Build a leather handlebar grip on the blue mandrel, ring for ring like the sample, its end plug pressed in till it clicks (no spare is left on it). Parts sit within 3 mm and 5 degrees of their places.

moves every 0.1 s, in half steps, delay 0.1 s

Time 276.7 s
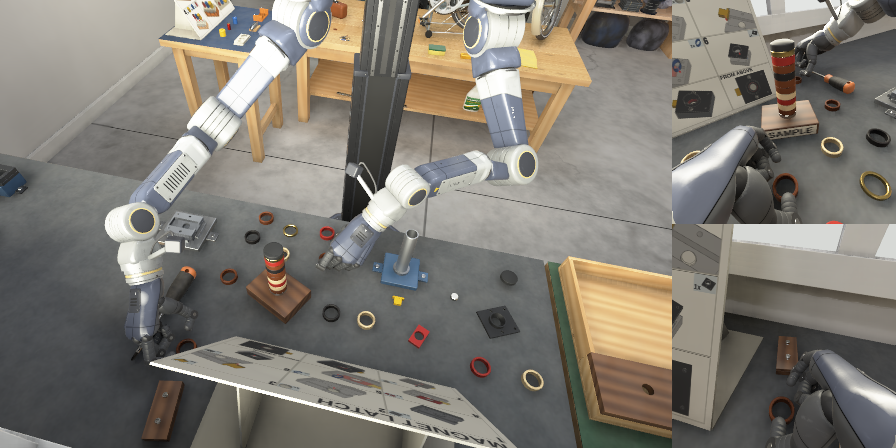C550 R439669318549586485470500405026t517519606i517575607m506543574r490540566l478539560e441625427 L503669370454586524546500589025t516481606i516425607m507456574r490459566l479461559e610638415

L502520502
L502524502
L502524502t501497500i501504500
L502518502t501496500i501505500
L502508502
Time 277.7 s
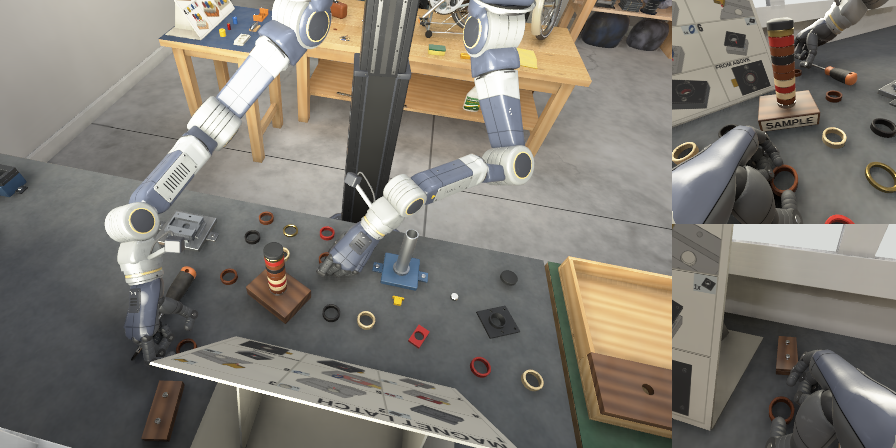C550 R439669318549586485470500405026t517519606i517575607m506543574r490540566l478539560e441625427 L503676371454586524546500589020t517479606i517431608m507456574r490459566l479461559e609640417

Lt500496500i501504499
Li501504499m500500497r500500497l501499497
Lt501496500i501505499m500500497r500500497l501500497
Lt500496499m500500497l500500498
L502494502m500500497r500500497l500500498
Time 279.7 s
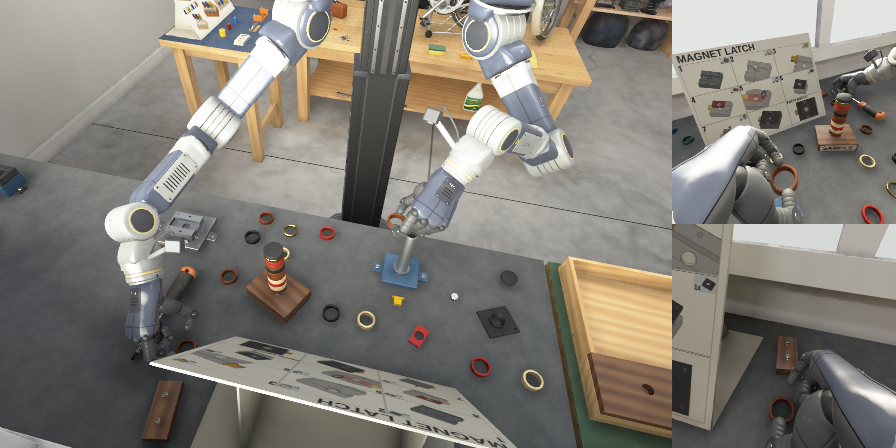C550 R439669318549586485470500405026t517519606i517575607m506543574r490540566l478539560e441625427 L538634365451586516532501595018t517477607i517432608m507455564r490457557l478458552e629631417

L538510495t499499499i500504498l500501500
R500498502 L518520498m500501502r500501501l500501502
L506516500m500501503r500501502
Lr500501503l501501502
Lm500500502
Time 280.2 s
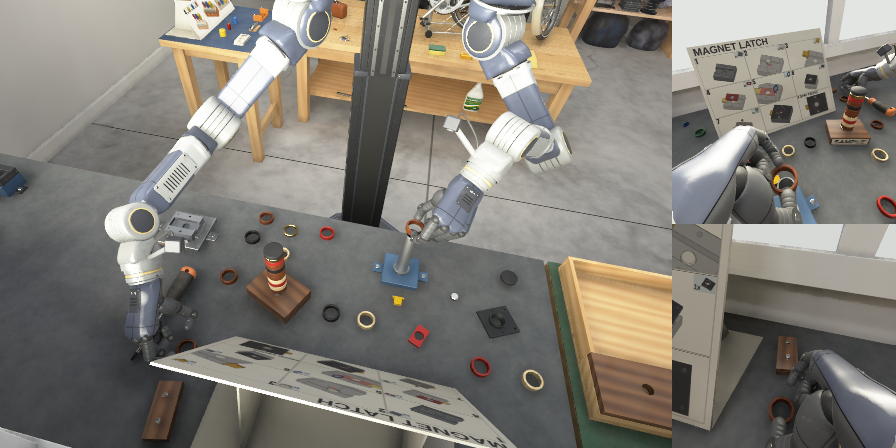C550 R439669318549586485470500405026t517519606i517575607m506543574r490540566l478539560e441625427 L545637363450585516531500595018t517477607i517432608m507456566r490458558l478459553e633633423

hold
L500500504
L500506504
L500512504
L500514504
L502514502
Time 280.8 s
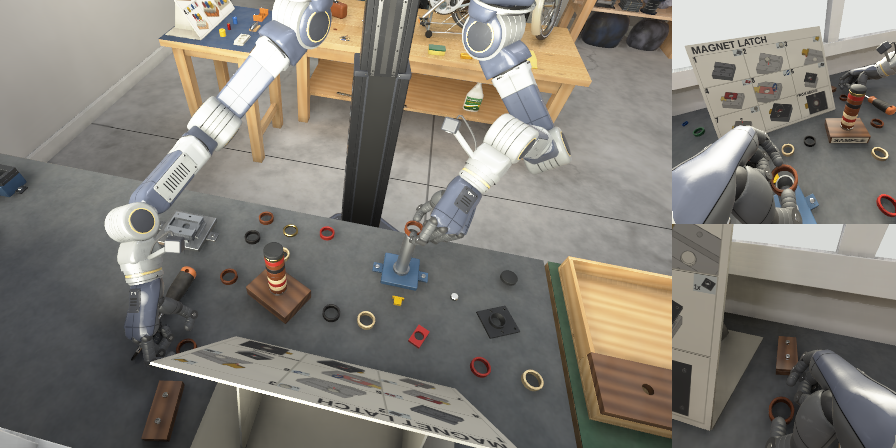C550 R439669318549586485470500405026t517519606i517575607m506543574r490540566l478539560e441625427 L545639364451585516531500595018t517477607i517432608m507456567r490458560l479460554e632634424

L502514500
L500516502
L500524502
L502532502e498510516
L502542502e499514522
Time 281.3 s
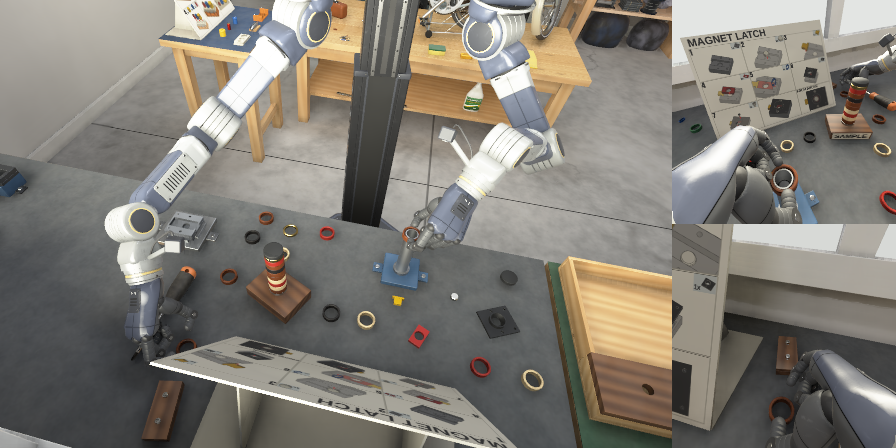C550 R439669318549586485470500405026t517519606i517575607m506543574r490540566l478539560e441625427 L545644364451586516531500595018t517477607i517432608m507456567r490458560l479460554e631637427

L502552502
L502560504
L502566502
L500562502
L502554502i501503499l500500501e491514522
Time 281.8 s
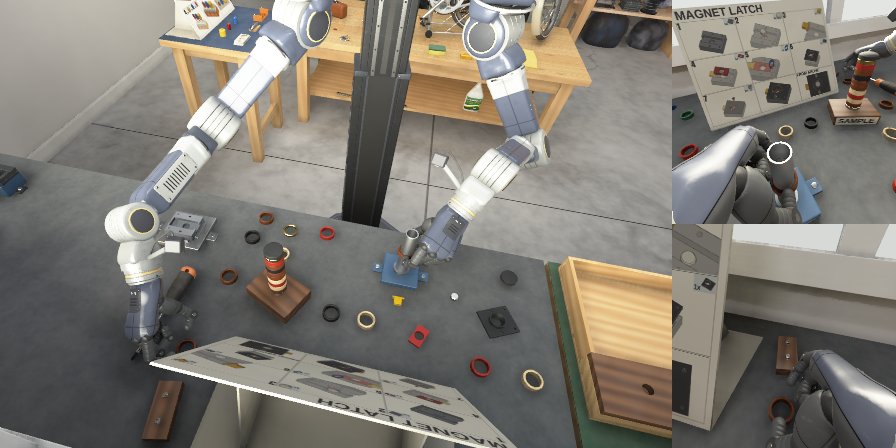C550 R439669318549586485470500405026t517519606i517575607m506543574r490540566l478539560e441625427 L545659364450585516531500595018t517477607i517432608m507456567r490458560l479460554e629643436

L502542502t500500499i500501500l500500501e496508514
L502530502t500501500i500499500l500500499
L500514502t500502500i500498500l500500499
L502502502t499504501i499495500
L502500502t499505500i499494500m500500501l500500501
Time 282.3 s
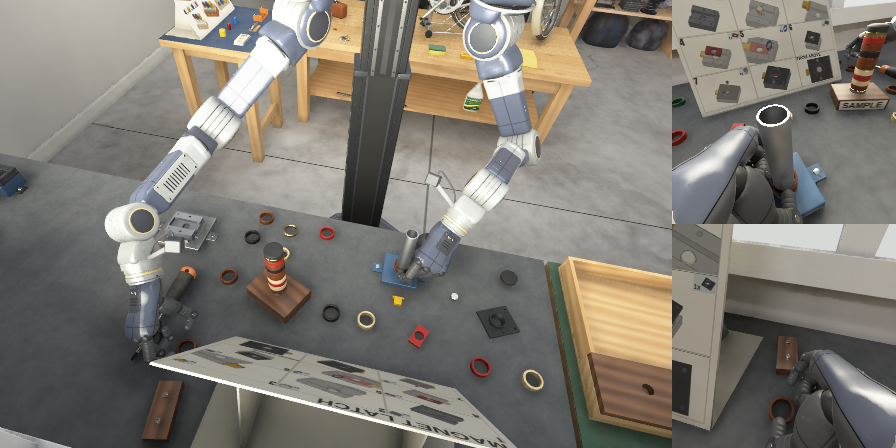C550 R439669318549586485470500405026t517519606i517575607m506543574r490540566l478539560e441625427 L545670364450585516531500595020t517478607i517431608m507456567r490458560l478460554e627646440

Lt499502500m500501503r500500502l501501502
L502496502t500500499m500501505r500502503l501502503
R500496502498500498500 L508478500m500500505r500501505l501501503
R500496500 L512456498500498500500r500501503
L508438496500494500500r500500502l500500502
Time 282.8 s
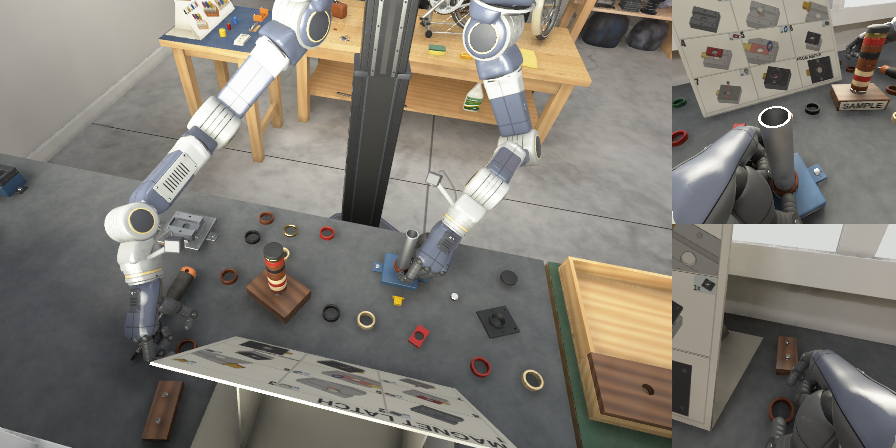C550 R439669318549586484470500405026t517519606i517575607m506543574r490540566l478539560e441625427 L545668364450586515530500595025t516481606i516425608m507457572r490460563l479462557e627645440

L496428494500488500500m500500501r500500501
L470434493500482500500r500500501l500500501e495480450
L442450493500478500500l500499501e477482441
L418468494500476500500e453488437
L390480500500474502500m500502500e430490432
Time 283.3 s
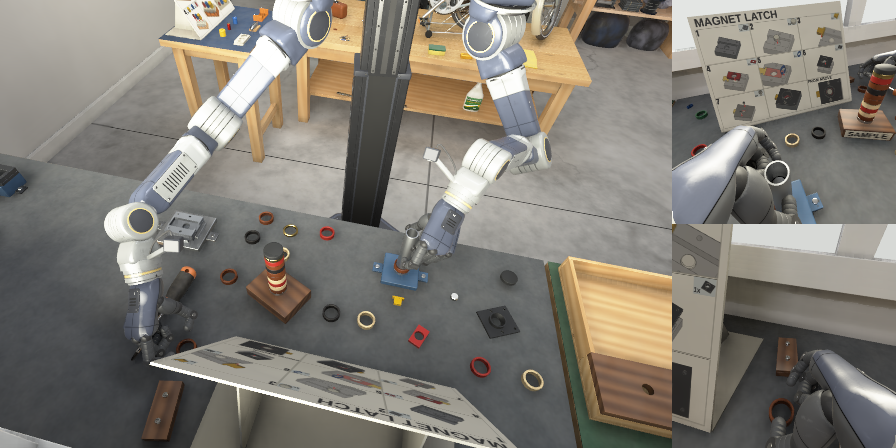C550 R439669318550585484470500405026t517519606i517575607m506543574r490540566l478539560e441625427 L541652361450586509517500599029t516483607i516425608m506454573r490460566l479461559e627641429

L380494505500470498500m500503501e416490432
L380498511500470498500e407486438
L390498507498468498500m500500501e399480444
L396498502498468500500e393474453
L396500506498470500500e389470463
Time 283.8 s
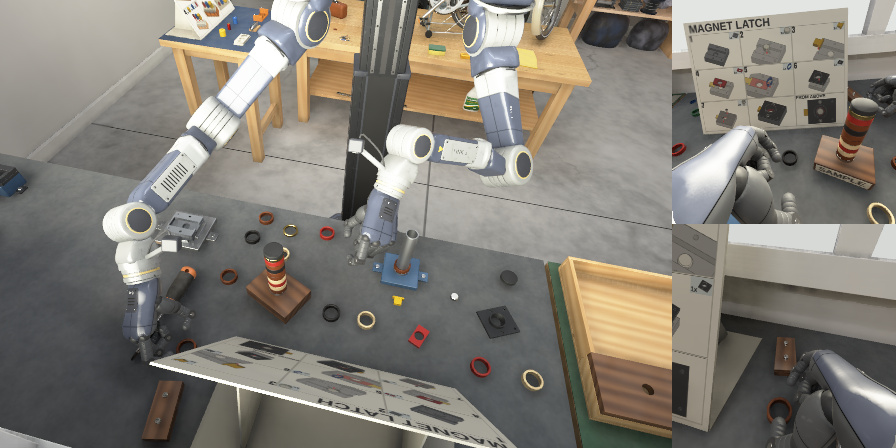C550 R438669318550585484470500405026t517519606i517575607m506543574r490540566l478539560e440625427 L510649360449586496491499600025t516481606i516425608m506457574r490460566l478461560e603637411

L396498518498472500500e385466475
L409498538498472502500e394472490
L425502554500474502500
L445522553500476500500
L463544545500478500500
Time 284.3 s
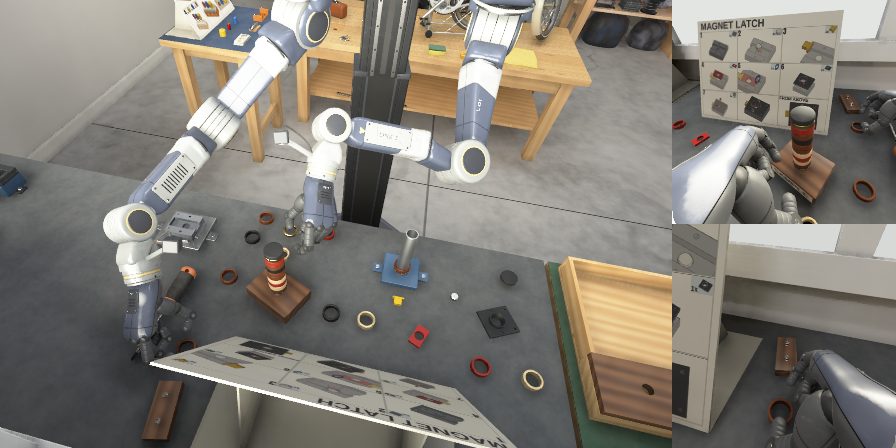C550 R439669318550585484470500405026t517519606i517575607m506543574r490540566l478539560e441625427 L484650366452586482464500593025t516481606i516425608m506456575r490460566l478461560e574629406

L481566530500480500500
L492574516500480500500
L498562508500486500500
L500542504500492500500e490502508
L502520504
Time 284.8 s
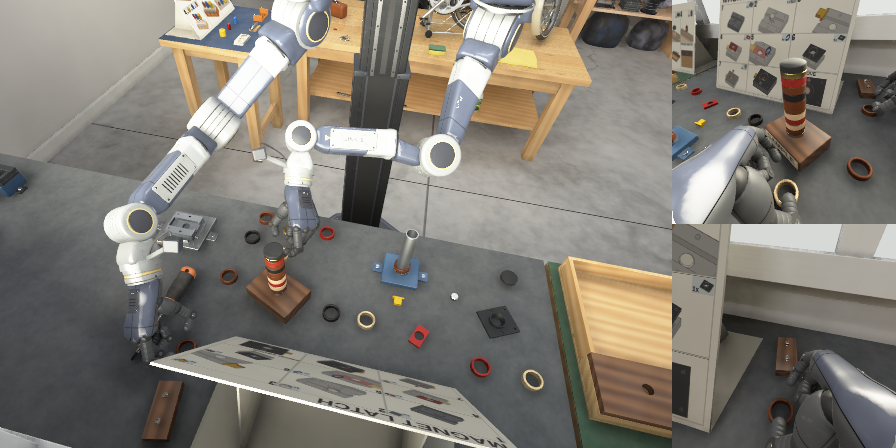C550 R439669318550585484470500405026t517519606i517575607m506543574r490540566l478539560e441625427 L478666373456586473447500585025t516481606i516425608m506456575r490460566l478461560e563632414

L502504502
hold
hold
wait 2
L502510504
L502522504498500502500
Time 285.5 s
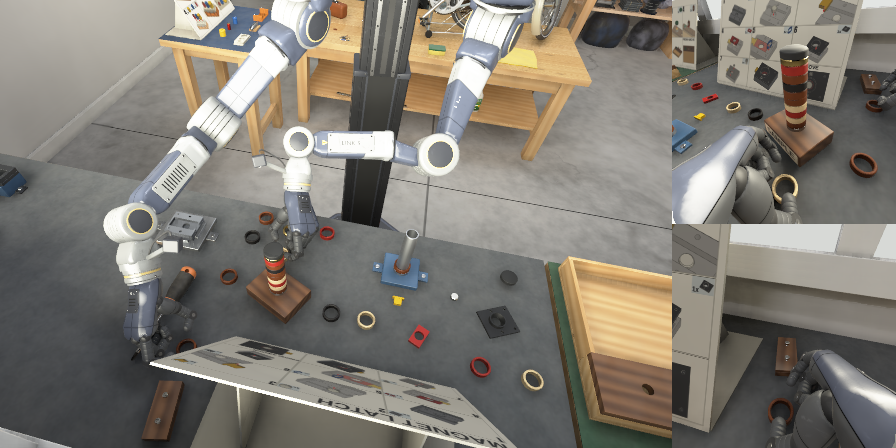C550 R439669318550585484470500405026t517519606i517575607m506543574r490540566l478539560e441625427 L478669373457586473446500584025t516481606i516425608m506456575r490460566l478461560e563632414

L502528504
L502524502t501496500i501505499
L502516502
L502508502i501505500
L502504502t500498500i500504500
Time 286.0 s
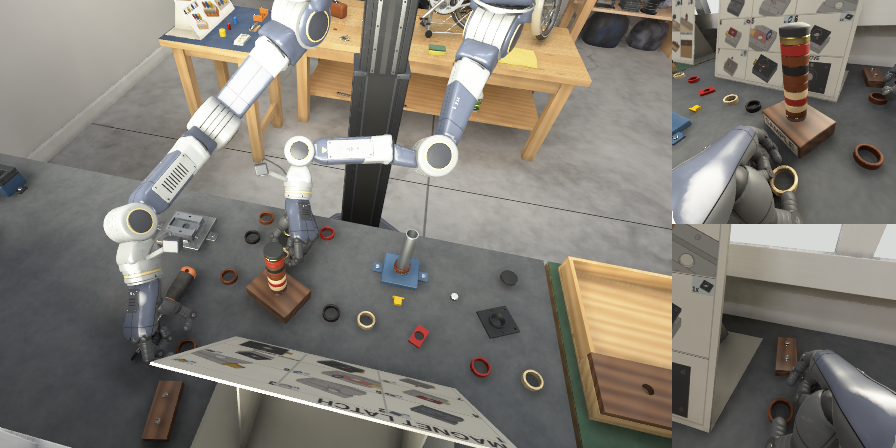C550 R439669318550585484470500405026t517519606i517575607m506543574r490540566l478539560e441625427 L478675373456585472446500584021t517478606i517428607m506456575r490460566l478461560e563634415

L502500502i500504500
Lt499502500i500501500
Lt500500499i501502499m500500497r500500498l500500498
Lt500498499i501503499r500500497l501500497
Lt500496499i500504499m500500497r500500497
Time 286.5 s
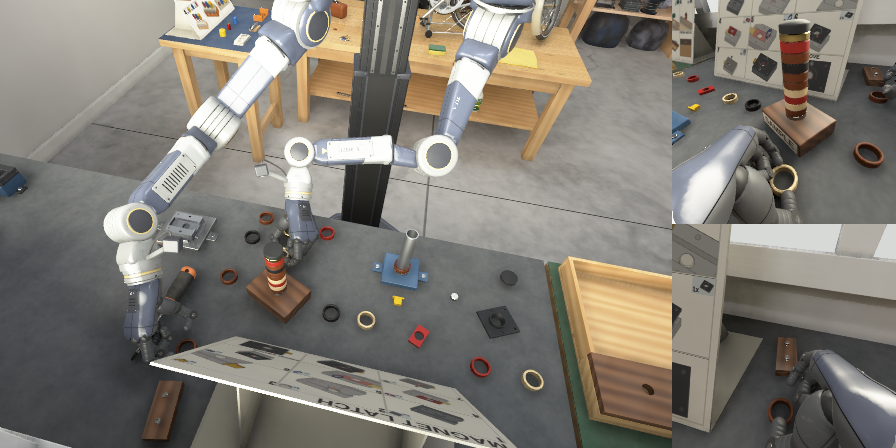C550 R439669318550585484470500405026t517519606i517575607m506543574r490540566l478539560e441625427 L478676373456585472446500584019t517478606i517431607m506456574r490460566l478461559e563634416

Li500504499m500500497r500500497l501499497
Li500505499m500500497r500500497
Lt500497499m500500497r500500497l500500498
L502494502m500500497r500500497l500500498
L502486502m500500497l500500498
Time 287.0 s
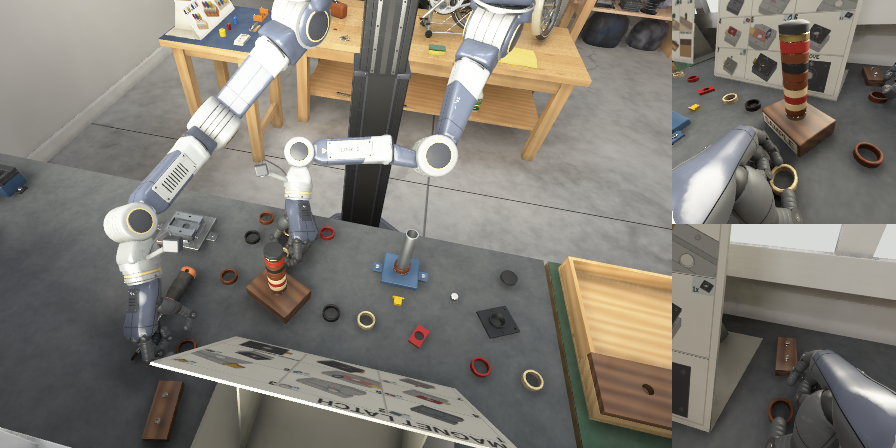C550 R439669318550585484470500405026t517519606i517575607m506543574r490540566l478539560e441625427 L478676373456585472446500584018t517477606i517431608m506456569r490460561l479460555e563634416

L504470500500500500500m500500497r500499497l500499498
L508452500
L524434499500504500500i501506498m500499497l500499498e520490480
L544424495500506500500t500499499i501504498m500499498r499498499l500499499e537494473
L566428490500506500500m500499500r499498500l500500501e553502477
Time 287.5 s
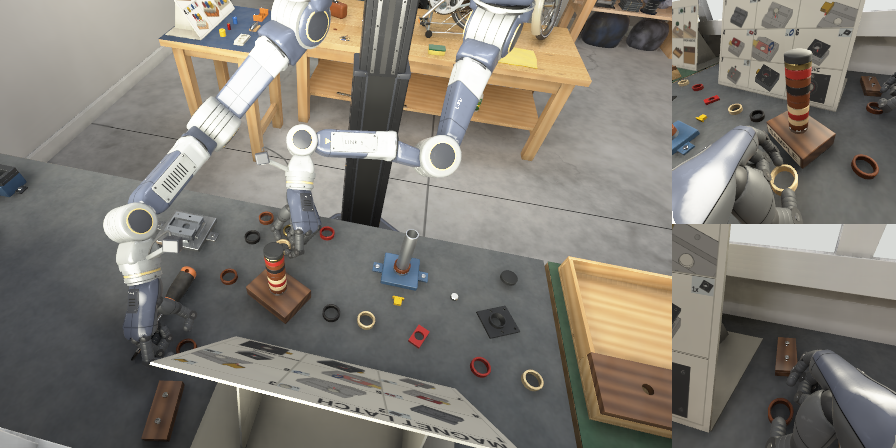C550 R439669318550585484470500405026t517519606i517575607m506543574r490540566l478539560e441625427 L480665373456586473447500585018t517477607i517431608m506456564r490459557l478459552e566632413

L582436490500506500500m500500502r500499501e566510482
L590444488500506500500t499498499e574514490
L596452488500506500500t499497499i500505499e576514496
L598456488500506500500i501505498m500500499r500499499l501500499e578514502
L598458488500506498500m500500498e576512508
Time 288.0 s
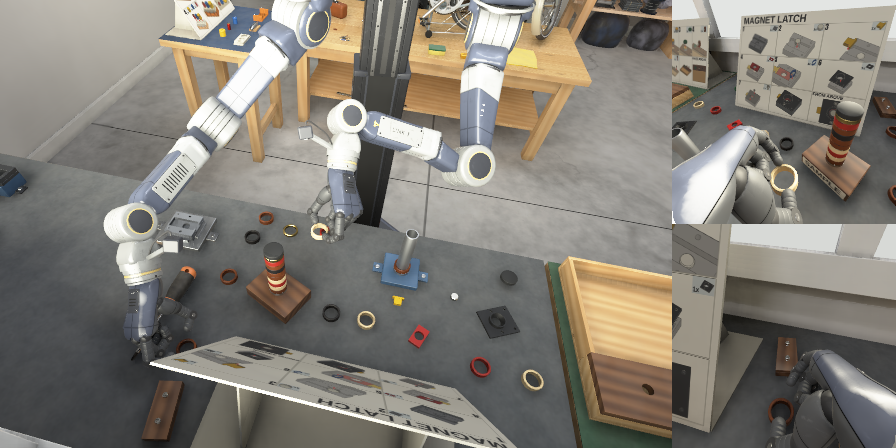C550 R439669318550585484470500405026t517519606i517575607m506543574r490540566l478539560e441625427 L502648369454585475452500588018t517477607i517431608m506455565r490458558l478459553e585635409

L598458488500506498500t500497498e572510510
L598458488500506500500r499500499l500499499e572508514
L598460488500506500500e568506518
L596464488500506500500e565506523
L584478488500506500500e557508529
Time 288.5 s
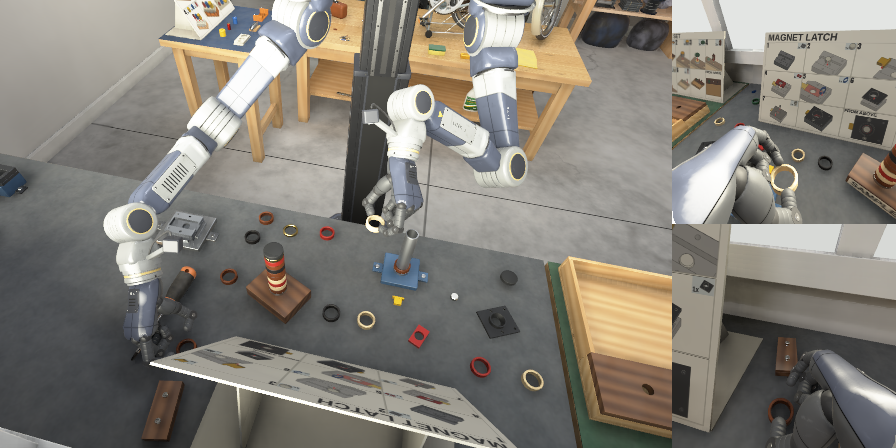C550 R439669318550585484470500405026t517519606i517575607m506543574r490540566l478539560e441625427 L529637366453586478458500591018t517476607i518431608m506455563r490457556l478458551e605638413

L570492490500504500500t500498499i500505498e545510531
L546508495500502500500e529514531
L522520499t500500499i500503499m500500502r500500501l501501501e515514530
L508516502m500500503r500501502l501501502
L504506502500500498500r500501503l501501503
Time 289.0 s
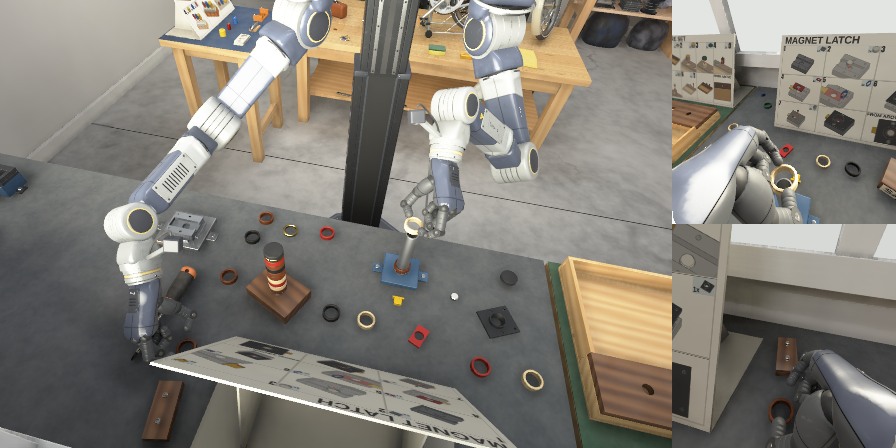C550 R439669318550585484470500405026t517519606i517575607m506543574r490540566l478539560e441625427 L545636363452585480461500592018t517477607i517431608m506455564r489457556l478458551e616642422

Lm500501502l500501502
hold
hold
L502506502496500498500
L502512502490500496500
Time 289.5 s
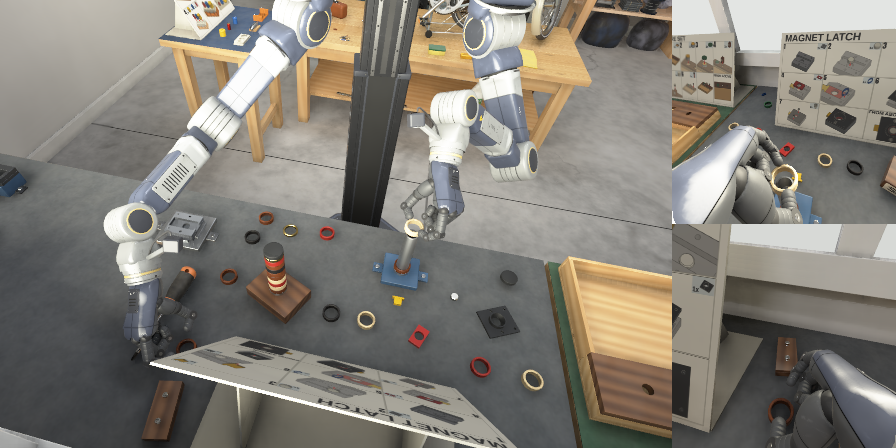C550 R439669318550585484470500405026t517519606i517575607m506543574r490540566l478539560e441625427 L545637363453586480461500592018t517477606i517431608m506456567r490458559l478460554e616642422

L502512502
L502512504
L502516502
L502518502
L502522502
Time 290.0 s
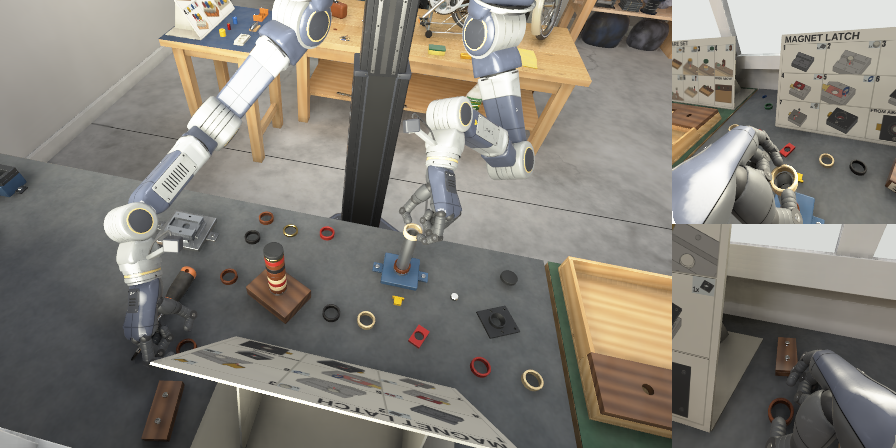C550 R439669318550585484470500405026t517519606i517575607m506543574r490540566l478539560e441625427 L545641363454586476461505592018t517477606i517431608m506456567r490458559l478460554e616645427

L502528502
L502538502
L502546502e501516538
L502554502e501518544
L502558504e495520548
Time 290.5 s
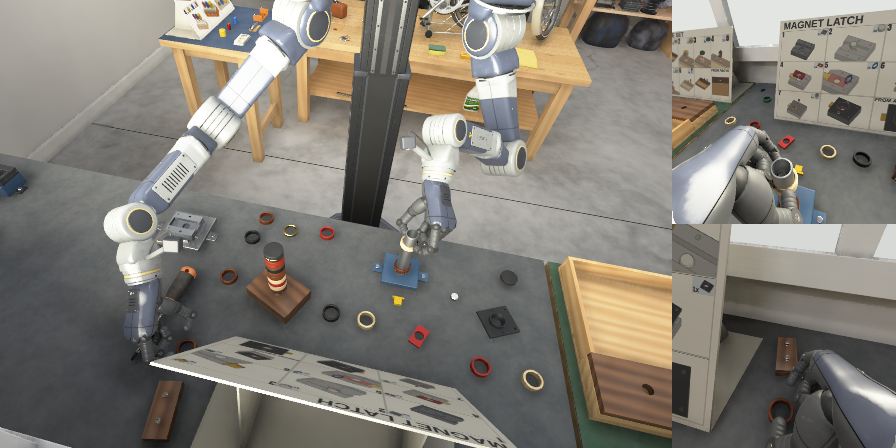C550 R439669318550585484470500405026t517519606i517575607m506543574r490540566l478539560e441625427 L545651363455586476461505592018t517477606i517431608m506456567r490458559l478460554e616649435

L500554504e493516544
L500548502m500500501r500500501e493512536
L502538502i500501500r500500501e495508528
L502526502t500501500i500499500m500500499r500500499
L502514502t500503500i500498500m500500499r500500499
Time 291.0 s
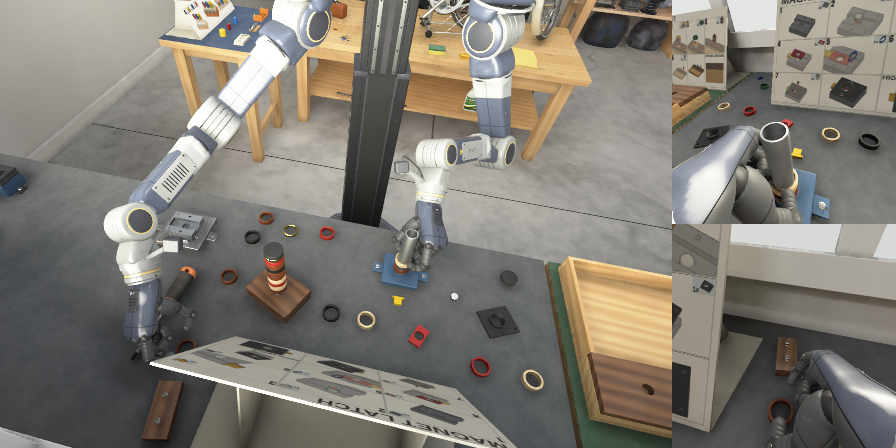C550 R439669318550585484470500405026t517519606i517575607m506543574r490540566l478539560e441625427 L545665363454586476461505592018t517477606i517431608m506457568r490458560l478460554e614653447

Lt500504500i500496500
Lt499503500i499494500m500500503r500500502l500500502
Lm500500505r500501505l500500503
L506496502m500500506
L518492504m500500503r500501503
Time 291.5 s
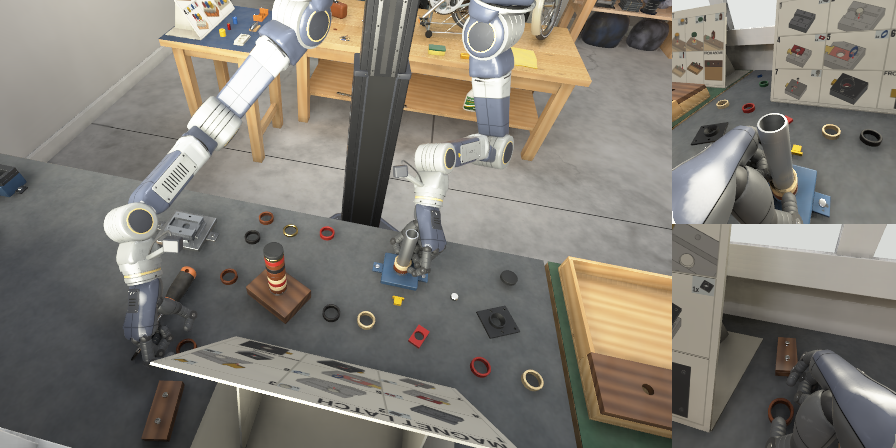C550 R439669318550585484470500405026t517519606i517575607m506543574r490540566l478539560e441625427 L545667363454586476461505592025t516481606i516426608m506457569r490459561l478460556e614653448

R502498504 L532488499m500500502r500500502l501500501
R502498504500502502500 L546488479500498500500m500500501l501500501
L553490455500496500500e531484471
L553494435502494502500m500500501r500500501l500500501e535476449
L548496421502494502500e531472439
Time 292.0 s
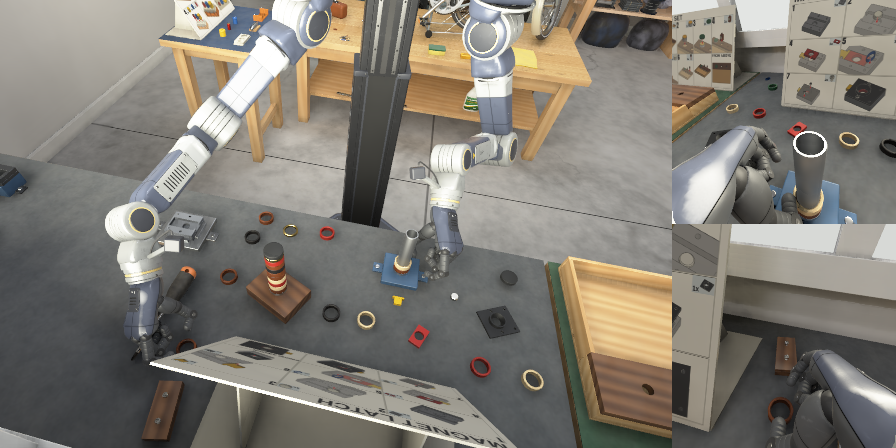C550 R439669318549586484469499405026t517519606i517575607m506543574r490540566l478539560e441625427 L554664358455586476460505591025t516481606i516425608m506457573r490459565l479460558e618652448

L544496415502492502500l500501501e523468435
L542496415500492502500e517466438
L540498415500492502500e513466440
L540500417502490500500e509464440
L540502417502490500500e503464442
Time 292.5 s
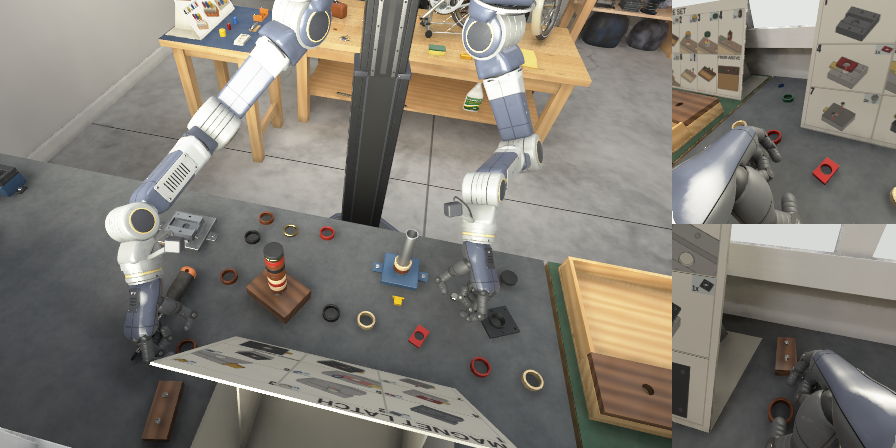C550 R439669318549586484469499405026t517519606i517575607m506543574r490540566l478539560e441625427 L566664334455586475454502589025t516481606i516425608m506457574r490460566l478461559e625643431

L538504417500492502500e499464448
L534508427500492502500e495468456
L529512443500492500500
L519520464
L512522482
